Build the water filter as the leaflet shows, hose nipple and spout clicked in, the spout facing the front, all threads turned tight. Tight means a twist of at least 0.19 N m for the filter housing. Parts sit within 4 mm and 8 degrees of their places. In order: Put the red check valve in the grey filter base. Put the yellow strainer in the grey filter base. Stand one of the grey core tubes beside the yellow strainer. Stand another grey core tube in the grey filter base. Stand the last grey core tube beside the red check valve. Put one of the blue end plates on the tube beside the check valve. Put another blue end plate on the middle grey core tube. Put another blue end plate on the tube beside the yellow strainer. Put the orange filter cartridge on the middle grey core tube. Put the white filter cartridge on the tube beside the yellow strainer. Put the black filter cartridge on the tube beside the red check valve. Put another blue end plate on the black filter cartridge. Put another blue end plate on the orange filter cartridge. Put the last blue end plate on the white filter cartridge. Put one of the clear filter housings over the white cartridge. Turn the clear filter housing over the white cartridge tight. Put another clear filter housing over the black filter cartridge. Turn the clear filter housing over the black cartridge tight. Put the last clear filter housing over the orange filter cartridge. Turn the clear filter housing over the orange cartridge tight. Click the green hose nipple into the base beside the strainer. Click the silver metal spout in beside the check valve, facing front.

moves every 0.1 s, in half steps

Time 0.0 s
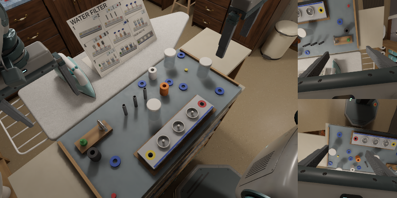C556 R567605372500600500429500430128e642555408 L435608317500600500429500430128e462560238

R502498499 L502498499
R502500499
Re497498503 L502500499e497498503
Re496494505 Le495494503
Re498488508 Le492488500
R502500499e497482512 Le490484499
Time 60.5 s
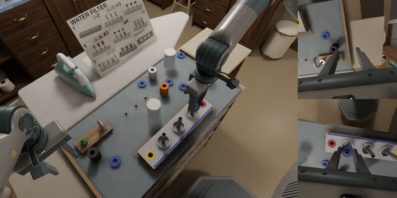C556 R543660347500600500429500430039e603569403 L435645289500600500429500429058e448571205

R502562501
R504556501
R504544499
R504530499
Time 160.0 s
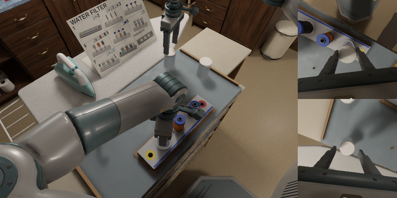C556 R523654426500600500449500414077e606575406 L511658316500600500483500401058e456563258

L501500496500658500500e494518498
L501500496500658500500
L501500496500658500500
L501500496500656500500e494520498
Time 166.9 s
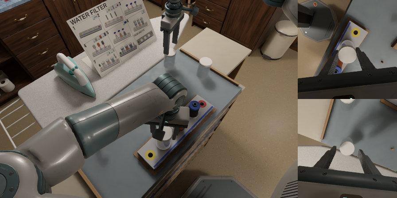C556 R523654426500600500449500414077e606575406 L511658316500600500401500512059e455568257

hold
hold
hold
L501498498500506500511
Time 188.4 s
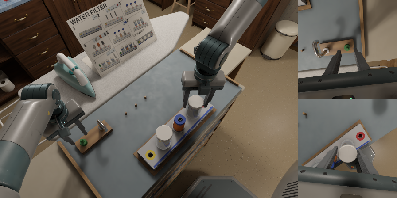C556 R542657347500600500600500500068e600553398 L432664318500600500429500430043e447577235

R502498499500344500500e503524511
R502498499500344500500
R502498499500344500500
R502498499500344500500e504522509
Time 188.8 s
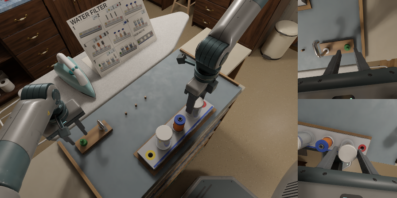C556 R542657347500600500567500574068e601557399 L432664318500600500429500430043e447577235

R502500499500344500500
R502500499500344500500e500520506
R502500499500344500500
R502498501500344500500e502518507
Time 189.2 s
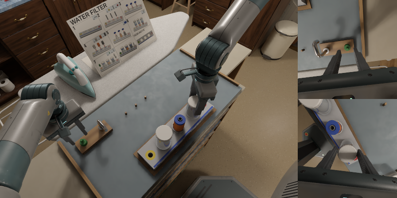C556 R542657347500600500489500599068e601560400 L432664318500600500429500430043e447577235

R502498499500344500500
R502498499500344500500
R504500499500344500500e502520507
R502498501500344500500
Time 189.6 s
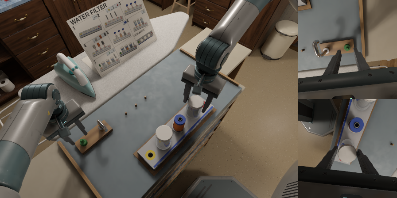C556 R542657347500600500413500549068e602563401 L432664318500600500429500430043e447577235

R502498501500344500500
R502498499500344500500e501518504
R502500499500344500500
R502498499500352500500
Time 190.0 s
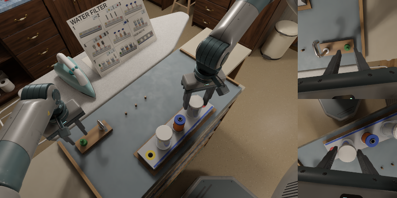C556 R542657347500600500406500467068e602565402 L432664318500600500429500430043e447577235

R502498499500390500500e499510502
R504500499500436500485
hold
R502500499
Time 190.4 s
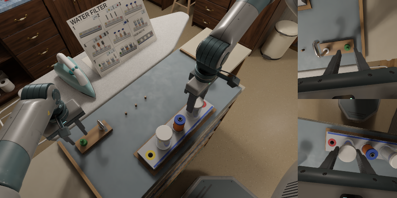C556 R542657347500600500430500428059e603566403 L432664318500600500429500430043e447577235

hold
R502500499500508500500
R502500499500546500500
R502500499500592500500
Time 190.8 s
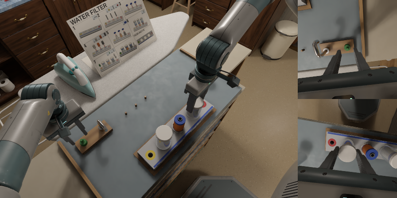C556 R542657347500600500430500428058e603566403 L432664318500600500429500430043e447577235

R502500499500628500500e497490497
R502500499500646500500
R502500499500654500500e495484495
R502500499500656500500
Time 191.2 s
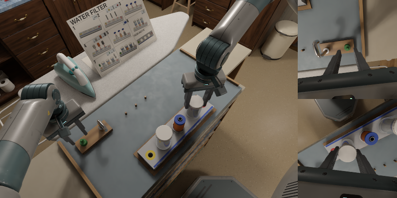C556 R542657347500600500400500496058e602564402 L432664318500600500429500430043e447577235

R502500499500656500500e495486495
R501500498500656500500
R501500498500656500500e495486495
R501500498500656500500
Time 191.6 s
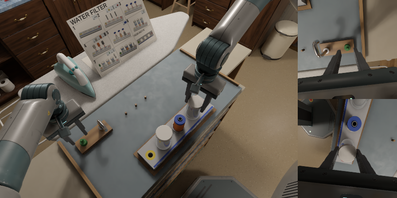C556 R543657347500600500431500572058e602562401 L432664318500600500429500430043e447577235

R500500500500656500500e494482492
R500500500500656500500
R500500500500656500500
R500500500500656500500e497484495
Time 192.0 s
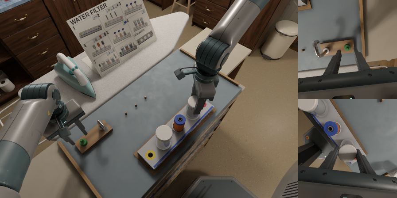C556 R543658347500600500508500600058e601559400 L432664318500600500429500430043e447577235

R500500500499656502500
R500500500500658500500e496480493
R500500500500658500500
R500500500500656500500
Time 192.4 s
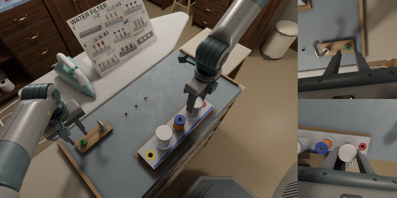C556 R543658347500600500580500560058e601556399 L432664318500600500429500430043e447577235

R500500500500656500500e494480490
R502500501500656500500
R502500501502650501500
R502500501502610501500
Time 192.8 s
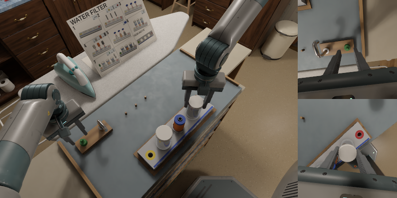C556 R542658347500600500600500490058e600552397 L432664318500600500429500430043e447577235

R502500501500564500500
hold
hold
hold
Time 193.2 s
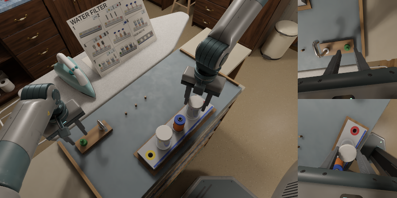C556 R542658347500600500589500454058e600552397 L432664318500600500429500430043e447577235

hold
R502498501502500501510
hold
hold
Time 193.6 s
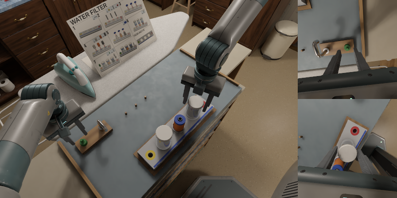C556 R542658347500600500589500454068e600551397 L432664318500600500429500430043e447577235

R502498499500500500500
R502498499500492500500
R502498499500454500500
R502500501500408500500e504516509
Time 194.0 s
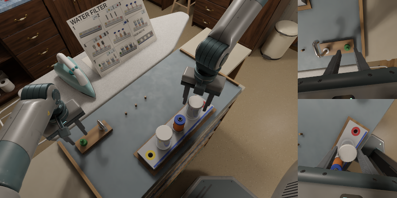C556 R542658347500600500594500465068e600552397 L432664318500600500429500430043e447577235

R502500501500372500500
R504500501500356500500
R504498499500350500500e502524509
R502498499500346500500
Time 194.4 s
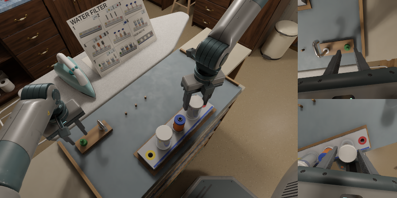C556 R542658347500600500592500539068e600555398 L432664318500600500429500430043e447577235

R502500499500344500500e502522509
R502500499500344500500
R502498501500346500500
R502498501500346500500e504522509
